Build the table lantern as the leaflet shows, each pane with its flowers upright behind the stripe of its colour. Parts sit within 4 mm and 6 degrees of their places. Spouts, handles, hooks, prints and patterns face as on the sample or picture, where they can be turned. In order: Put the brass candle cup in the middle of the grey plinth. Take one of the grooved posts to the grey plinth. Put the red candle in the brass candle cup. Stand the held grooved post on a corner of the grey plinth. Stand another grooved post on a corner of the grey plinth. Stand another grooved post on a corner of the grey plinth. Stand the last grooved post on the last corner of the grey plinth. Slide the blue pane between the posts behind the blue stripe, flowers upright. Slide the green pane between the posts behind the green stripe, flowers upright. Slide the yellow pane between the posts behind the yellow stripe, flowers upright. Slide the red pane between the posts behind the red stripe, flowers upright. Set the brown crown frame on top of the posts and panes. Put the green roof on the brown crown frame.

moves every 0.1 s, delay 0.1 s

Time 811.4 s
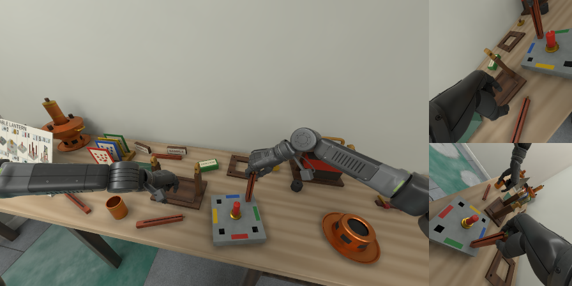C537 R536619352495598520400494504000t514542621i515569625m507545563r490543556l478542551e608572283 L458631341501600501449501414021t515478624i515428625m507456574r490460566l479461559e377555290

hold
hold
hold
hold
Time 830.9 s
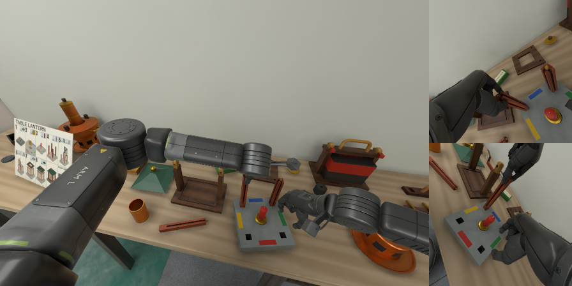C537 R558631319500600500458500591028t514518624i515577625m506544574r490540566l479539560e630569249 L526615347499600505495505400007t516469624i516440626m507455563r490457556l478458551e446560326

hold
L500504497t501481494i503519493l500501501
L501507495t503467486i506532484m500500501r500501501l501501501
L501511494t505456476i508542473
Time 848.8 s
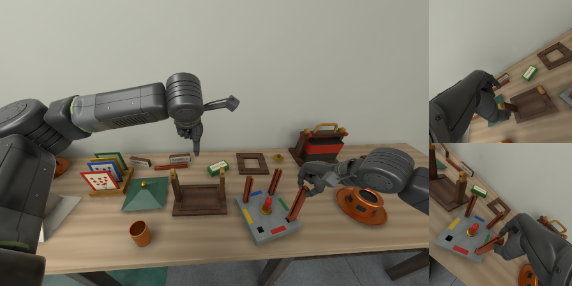C537 R570611332494600500474498597007t515531624i516560625m506545563r490542556l478542551e631570248 L484582352500600499516499401038t515489624i515417626m506457574r490460566l478461560e410546317

hold
R499499499
hold
hold
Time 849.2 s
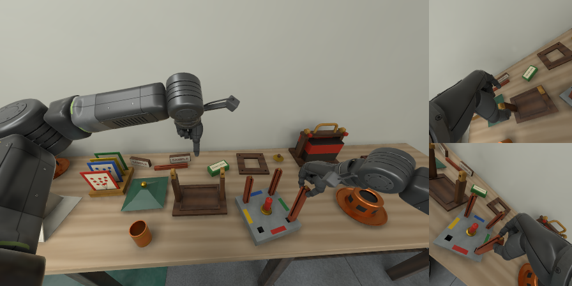C537 R571611332494600500474498597007t515531624i516560625m506545563r490542556l478542551e631570248 L484582352500600499516499401038t515489624i515417626m506457574r490460566l478461560e410546317

hold
hold
R497498499
hold
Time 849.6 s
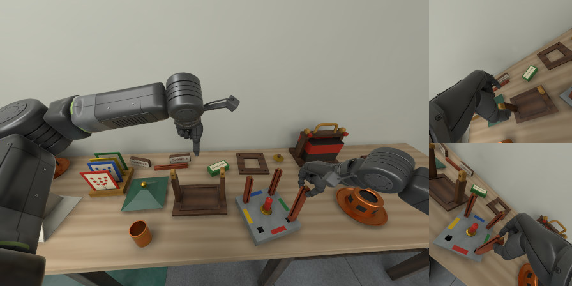C537 R571611332494600500474498597007t515531624i516560625m506545563r490542556l478542551e631570248 L484582352500600499516499401038t515489624i515417626m506457574r490460566l478461560e410545317

hold
R499499499
hold
hold
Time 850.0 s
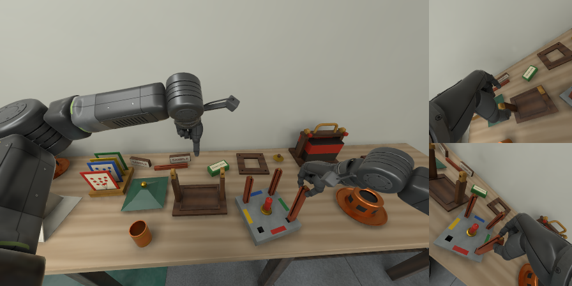C537 R570611332494600500474498597007t515531624i516560625m506545563r490542556l478542551e631570248 L484582352500600499516499401038t515489624i515417626m506457574r490460566l478461560e410545317

R500501499501499500500
R500503499502499500500
R500504499502499500500
R499504500502499500500
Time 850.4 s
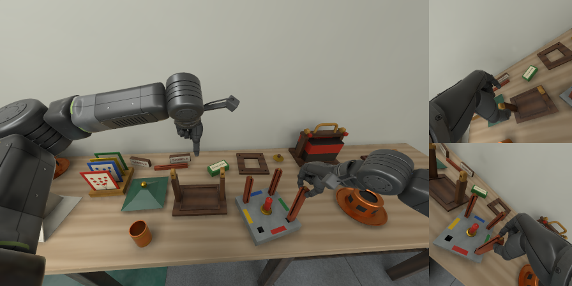C537 R570612332494600502473497596007t515531624i516560625m506545563r490542556l478542551e631570247 L484582352500600499516499401038t515489624i515417626m506457574r490460566l478461560e410545317

R499503500
hold
hold
hold
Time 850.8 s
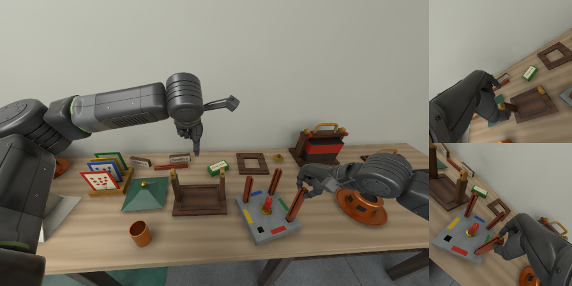C537 R570613332494600503472496596007t515531624i516560625m506545563r490542556l478542551e631571247 L484582352500600499516499401038t515489624i515417626m506457574r490460566l478461560e410545317

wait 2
R499499499
hold
R499500499500501500500
R499502499e501498499
R499505499
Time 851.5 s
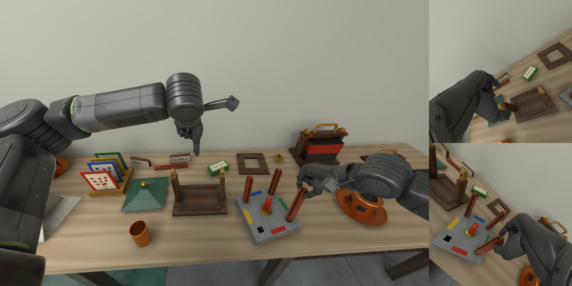C537 R570613332494600503473496596007t515531624i516560625m506545563r490542556l478542551e631571247 L484582352500600499516499401038t515489624i515417626m506457574r490460566l478461560e410545317

R499504499
R499503498
R499501498
hold
hold
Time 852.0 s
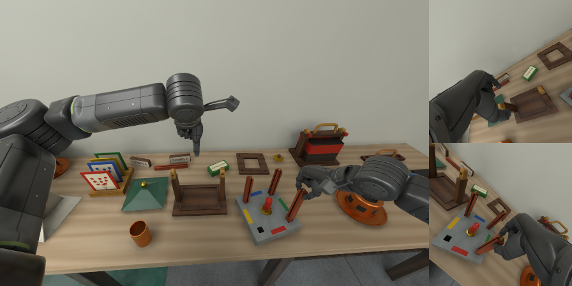C537 R570615332494600503473495596007t515531624i515560625m506545563r490542556l478542551e631571247 L484582352500600499516499401038t515489624i515417626m506457574r490460566l478461560e410546317

R499504497t502524491i504476490r500500501l501499501
R499507495t505538481i508463479m500500501
R500511493t505542477i508458474
R501515493i505457472m500500499r500501499
R502519493i508458473m500500499l500501499
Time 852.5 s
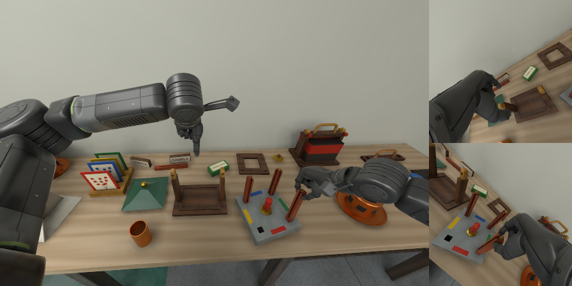C537 R570616331493600504473495596004t516534623i517560626m506545564r490542557l479541552e631571246 L484582352500600499516499401038t515489624i515417626m506457574r490460566l478461560e410546317

R502523492
R503525492
R504525493
R503522494
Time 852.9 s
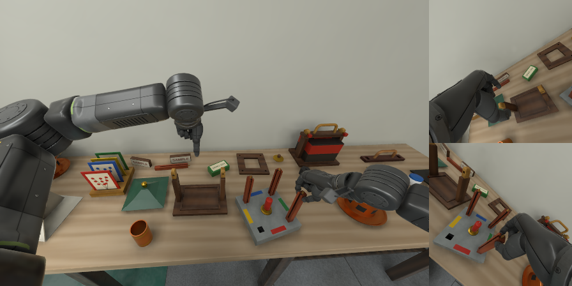C537 R571618330493600505473493596003t515537622i516563625m506545563r490543556l478542551e632572245 L484582353500600499516499401038t515489624i515417626m506457574r490460566l478461560e410546318

R503519496
R502516497
hold
hold
